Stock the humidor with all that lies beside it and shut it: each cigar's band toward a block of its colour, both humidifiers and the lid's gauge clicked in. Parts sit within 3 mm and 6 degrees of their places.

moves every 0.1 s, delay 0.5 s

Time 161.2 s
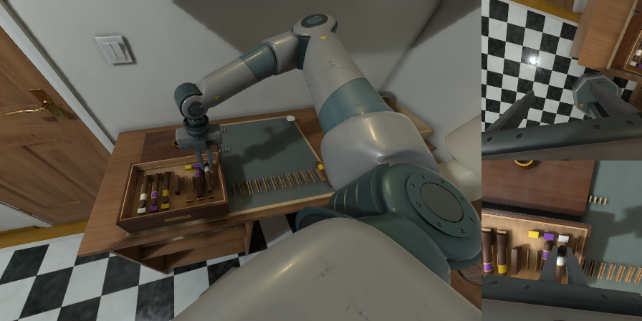C550 R469627349500600500598500521018e546537378 L361584262500600500580500560128e361492180 E463550

hold
R501500499500500500504
hold
R501492499
R500478500
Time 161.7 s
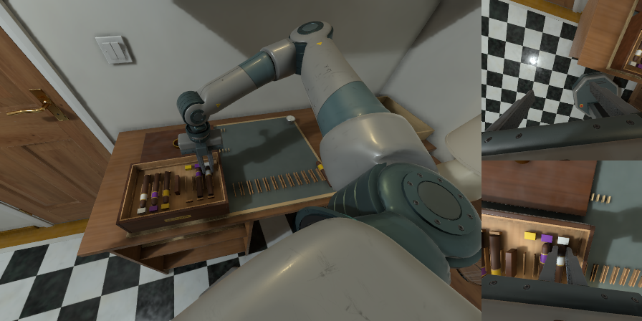C550 R469633348500600500598500521018e545540378 L361584262500600500580500560128e361492180 E463550

R508465501
R523459503
R543465505e548481494
R561478508
R573493510
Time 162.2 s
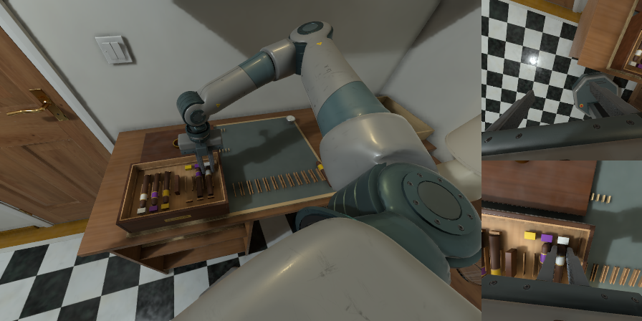C550 R469632348500600500598500521022e545540378 L361584262500600500580500560128e361492180 E463550

R579503511
R579508511
R579510510e586518469
R579511510e583520462
R579510510
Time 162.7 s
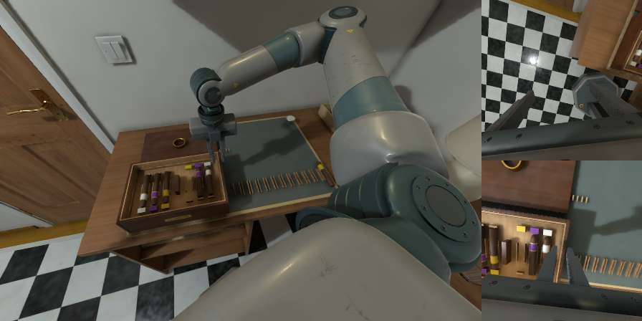C550 R483619351500600500598500521022e559533376 L361584262500600500580500560128e362492180 E463550

R579511510
R579511510
R579511510
R579511510
R578511510e553530431
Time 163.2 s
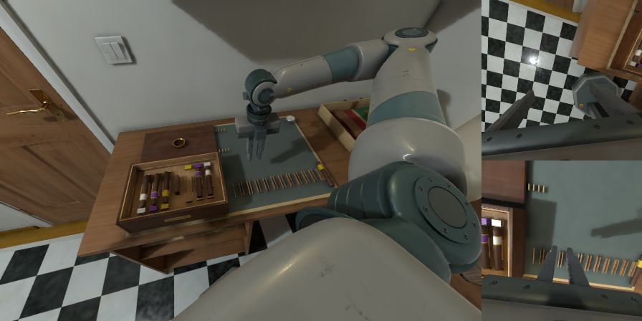C550 R515623355499600500598501521022e596540365 L360584262500600500580500560128e361492180 E463550

R578511510e546528431
R577510510e538528433
R576510510
R565512508
R547516506
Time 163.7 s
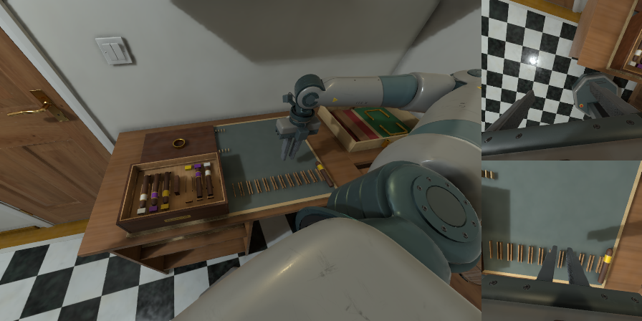C550 R548628360499600500598501521022e627552340 L360585262500600500580500560128e361492180 E463550

R527515504
R512510502
hold
hold
hold
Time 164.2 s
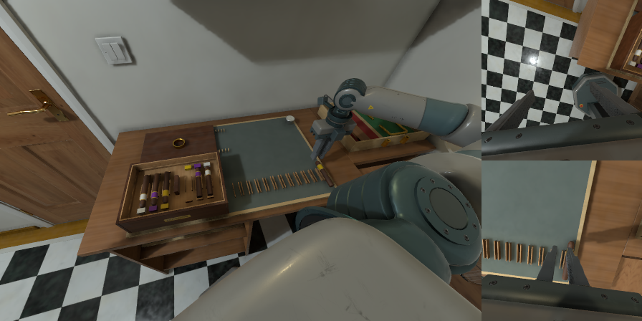C550 R578632364499600500598501521022e643562312 L360584262500600500580500560128e360492181 E463550

R500499499
hold
R499499499
R498499499
hold
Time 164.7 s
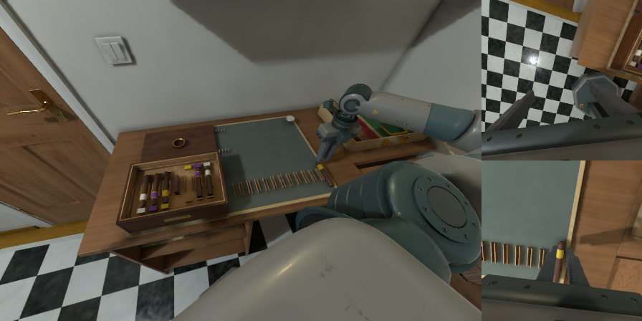C550 R582636365500600500598500521022e645563308 L360584262500600500580500560128e361492181 E463550

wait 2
R500511499e499502502
R500521499e499501503
R500527499e498503504
R500523499e498499505
R500515499e499499503
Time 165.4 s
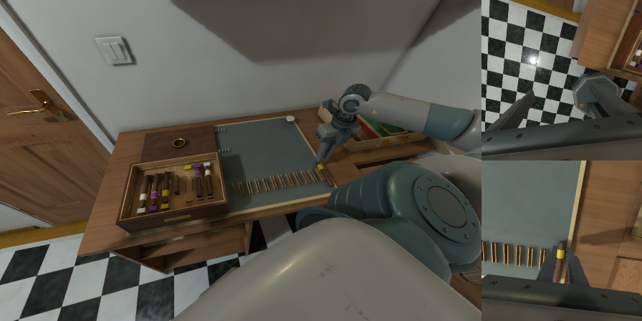C550 R582636365500600500598500521022e645562308 L360584262500600500580500560128e361492181 E463550

R500507498e499500502
hold
hold
hold
R500499499500500500497
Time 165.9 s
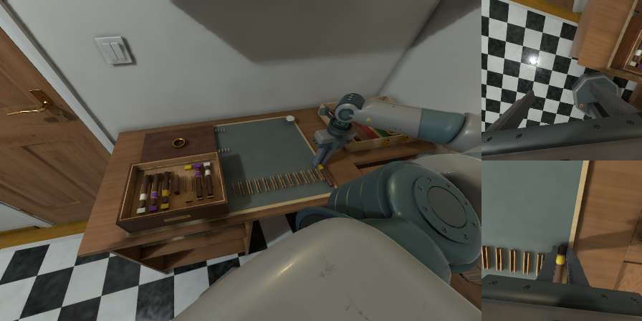C550 R582644365500600500598500521022e644563309 L360584262500600500580500560128e360492181 E463550

R500499499500500500496
R500499499500500500497
hold
R500497499
R499486499
R494475498
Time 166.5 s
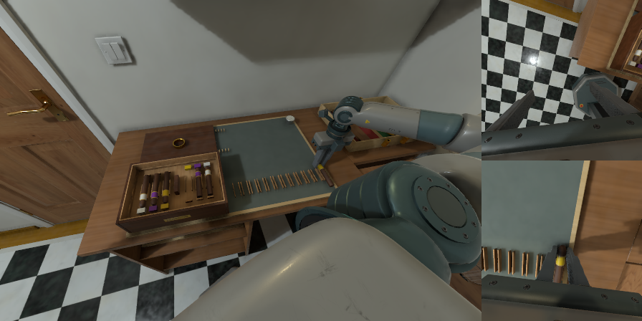C550 R582645365500600500598500521019e644563309 L360584262500600500580500560128e361492181 E463550

R476471495
R454474492e487491534
R436479490e477488552
R426483489
R423485487
R423486486
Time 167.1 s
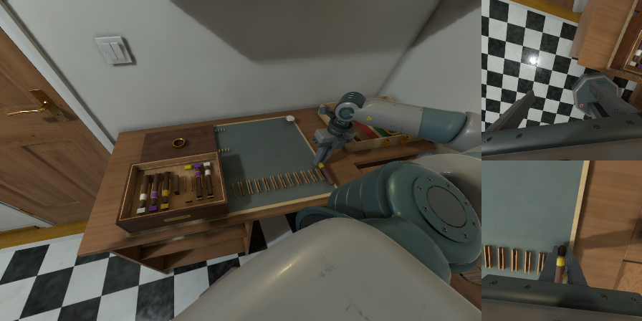C550 R581641365500600500598500521018e644563309 L360584262500600500580500560128e360492181 E463550

R422486485
R422485486
R422485487e427470566
R422486486e423470560
R422486486e418471553
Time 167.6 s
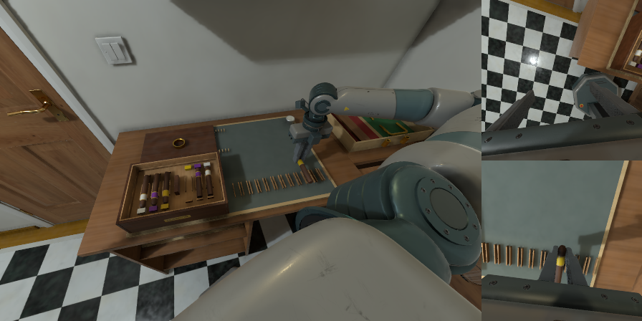C550 R554633361501600500598499521018e635557329 L360584262500600500580500560128e361492181 E463550

R422486486e414473546
R422485487
R422485487
R422488486
R422490487e411485517
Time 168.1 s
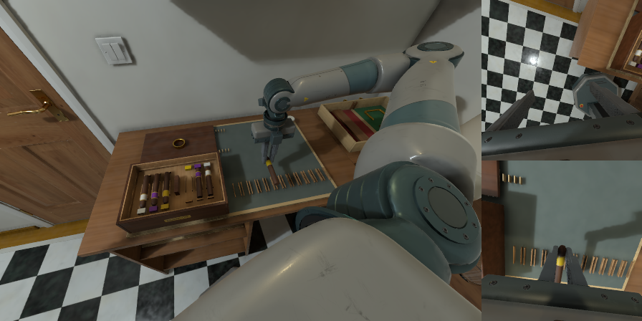C550 R522627356501600500598499521018e608545358 L360584262500600500580500560128e361492181 E463550

R422496486e413490512
R422501487e414494506
R424506487
R429509488
R444513490
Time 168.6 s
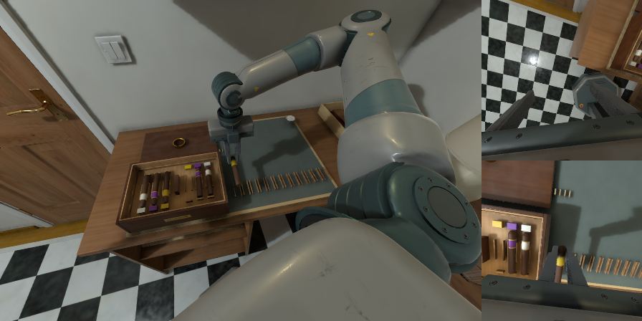C550 R490622351501600500598499520018e572534374 L360584262500600500580500560128e361492180 E463550

R463515494
R482512497
hold
R500502500
hold
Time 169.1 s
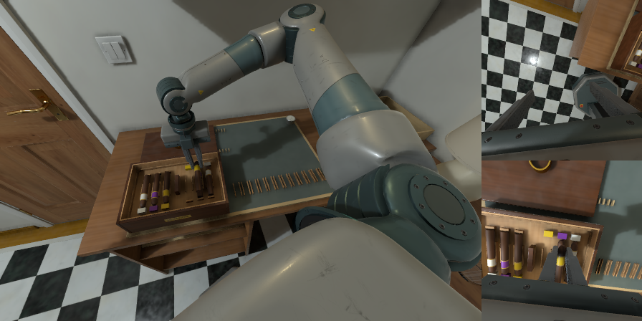C550 R459623346501600500598499521018e537532376 L361584262500600500580500560128e362492180 E463550

hold
hold
hold
hold
R503499500
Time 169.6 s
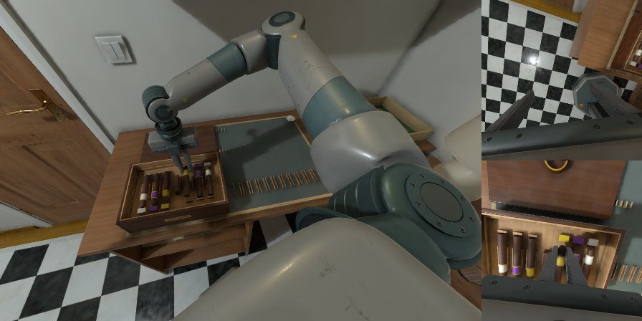C550 R451627344501600500598500521018e526535376 L361584262500600500580500560128e361492180 E463550

hold
hold
hold
hold
R501505500
R502512500
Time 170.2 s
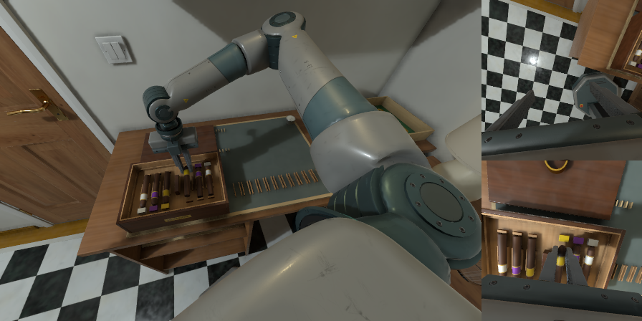C550 R452627345500600500598500521018e527536376 L361584262500600500580500560128e361492180 E463550

R502515500
R502514500
R501509500
hold
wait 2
R501499499500500500504
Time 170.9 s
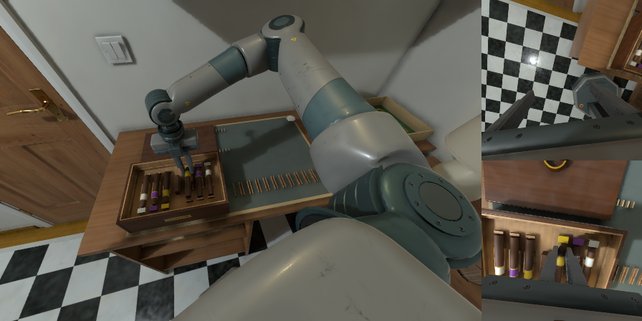C550 R452630345500600500598500521018e527538376 L361584262500600500580500560128e361492180 E463550

hold
R501497499
R501485500e501488499
R504471502
R516460512
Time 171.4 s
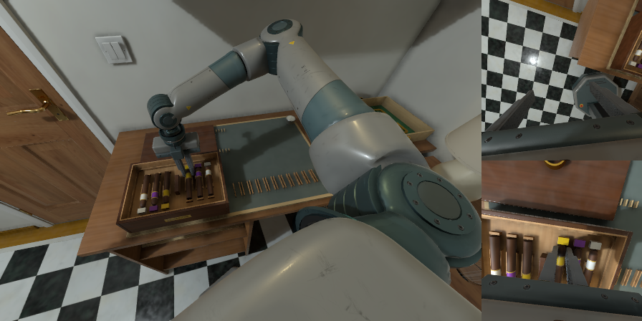C550 R452633345500600500598500521018e527539376 L361584262500600500580500560128e361492180 E463550

R531459523
R547467537
R557478545e571494502
R563488550e574500499
R564495551e573505496
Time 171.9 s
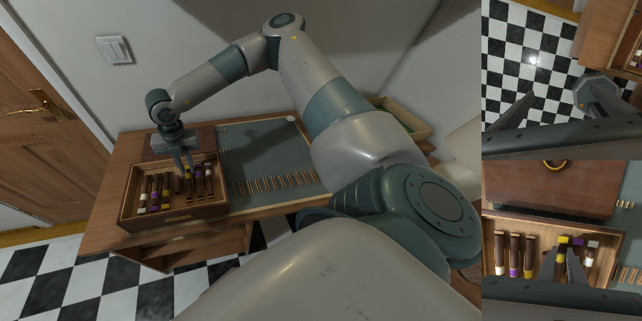C550 R452627345500600500598500521022e527536376 L361584262500600500580500560128e362492180 E463550

R564499551e570508492
R564502551e567510489
R564505551e562513487
R564507551e556514486
R565509552e553514484
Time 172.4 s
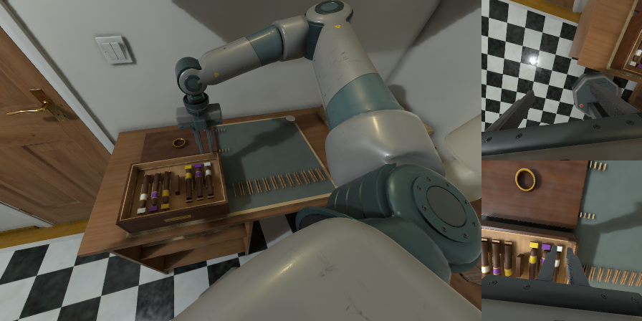C550 R472617361500600500598500521022e551531376 L361584262500600500580500560128e361492180 E463550

R565510551e548514483
R564509551e542513483
R563509551e536512484
R563509551e531511485
R564509551e525509487
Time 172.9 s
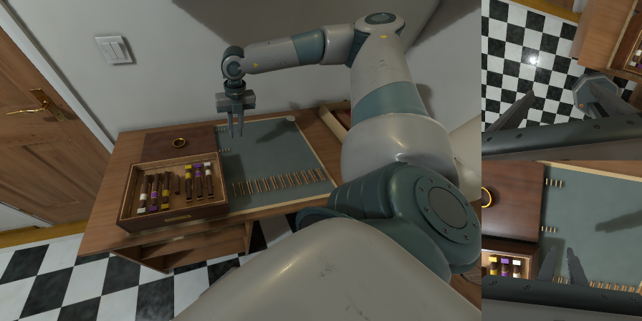C550 R498618383500600499598500521022e579535372 L360584262500600500580500560128e361492180 E463550

R564509551
R563509551
R563509551
R563508550
R562508550
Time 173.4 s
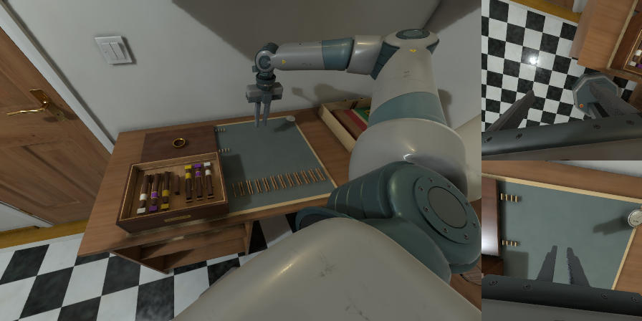C550 R524623404500600499598501521022e597541365 L360584262500600500580500560128e361492180 E463550

R558509547e492504505
R544512537e489504507
R529515524e489504507
R514512512
hold
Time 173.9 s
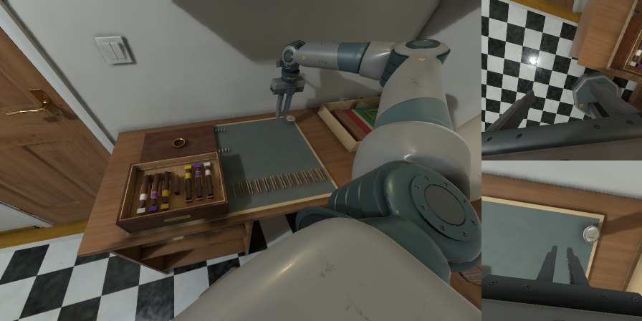C550 R550627426500600499598501521022e603545361 L360584262500600500580500560128e361492180 E463550

hold
hold
hold
hold
hold
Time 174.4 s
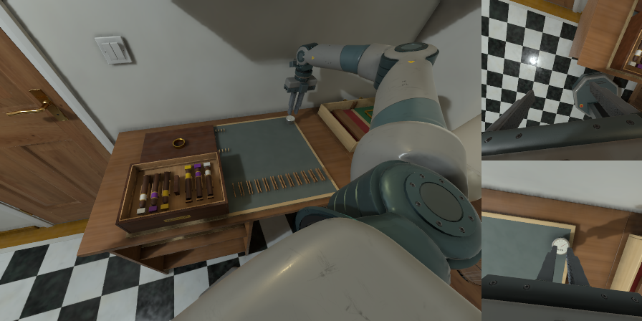C550 R565632438500600499598500521022e601547362 L360584262500600500580500560128e361492180 E463550

R498498498
hold
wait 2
R500499498500500500540
hold
hold
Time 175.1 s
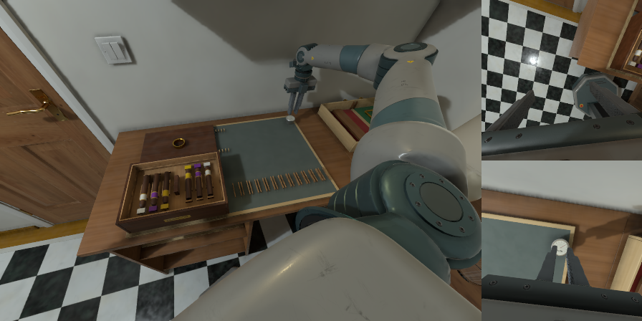C550 R565633438500600500598500521022e601547363 L360584262500600500580500560128e361492180 E463550

hold
hold
R499506498
R499516498
R498523498
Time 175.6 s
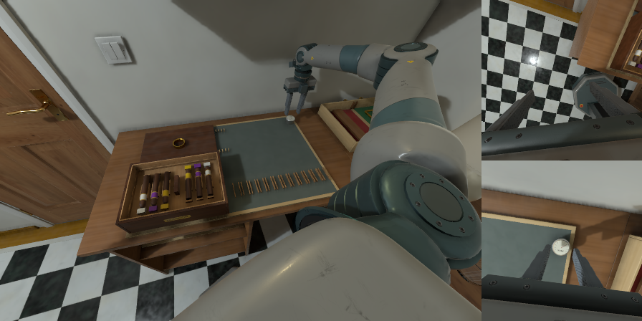C550 R565632438500600500598500521062e601547363 L360584262500600500580500560128e361492180 E463550

R499523499
R500516499
hold
R500501498
hold
hold
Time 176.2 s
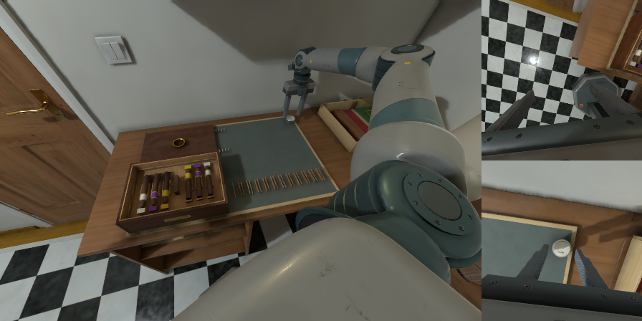C550 R565637438500600500598500521062e600548363 L360584262500600500580500560128e361492180 E463550

hold
R500499499501500500460
R500499499500500500460
R500499499500500500490
R500499499500500500490
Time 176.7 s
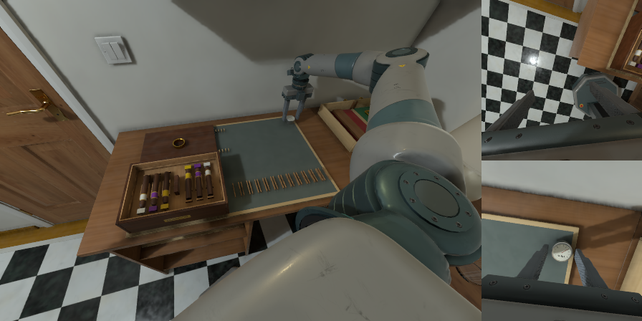C550 R564641438500600500598500521062e599550364 L360584262500600500580500560128e361492180 E463550

R500495499500500500490
R500484499500500500490
R494474497
R477471491
R458476484
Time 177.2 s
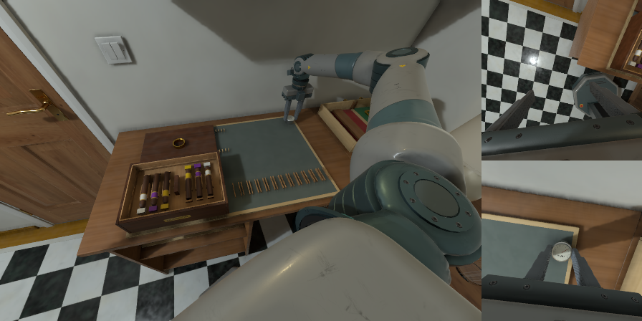C550 R564641438500600500598500521046e599550364 L360584262500600500580500560128e361492180 E463550

R440484478e485489507
R431491475e478489511
R427495473
R426496473
R426496473500499501500
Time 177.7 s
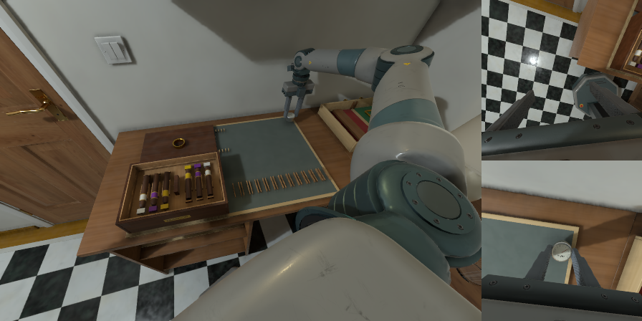C550 R563635437500600500598500520046e600548363 L360584262500600500580500560128e361492180 E463550

R426496473
R426496473e457492516
R426496473
R426495473
R427496472
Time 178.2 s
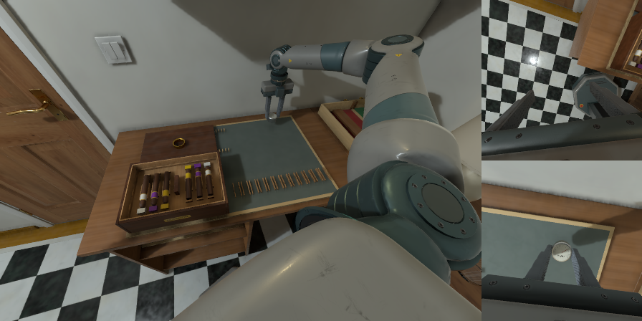C550 R536631428501600500598499521046e592544367 L360584262500600500580500560128e361492180 E463550

R426496472
R427496473500499501500
R426496473e439495507
R427496473
R426496473
